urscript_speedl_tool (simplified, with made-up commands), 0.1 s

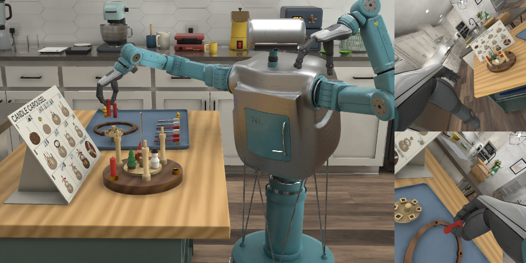R -369 489 1993, -1 100 1, -97 -1 -24, 10, tips 15 33 124, 24 58 125, 7 58 125. L 335 245 1410, -24 97 -10, 89 26 38, 96, tips 15 12 123, 21 -106 124, 4 -106 125. Base. Camera 626, 0 30 96, 100 0 0

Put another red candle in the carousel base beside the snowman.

right: speedl(in_tool([0.277, -0.049, -0.063, 0.00, 0.00, 0.00]), a=5)
right: rq_move(255)
right: set_thumb([0.000, 0.000, 0.000])
right: set_index([0.000, 0.000, 0.000])
right: set_middle([0.000, 0.000, 0.000])
left: speedl(in_tool([0.000, 0.000, 0.000, 0.00, 0.00, 0.00]), a=5)
left: rq_move(0)
left: set_thumb([0.000, 0.000, 0.000])
left: set_index([0.000, 0.000, 0.000])
left: set_middle([0.000, 0.000, 0.000])
set_base([0.000, 0.000, 0.00])
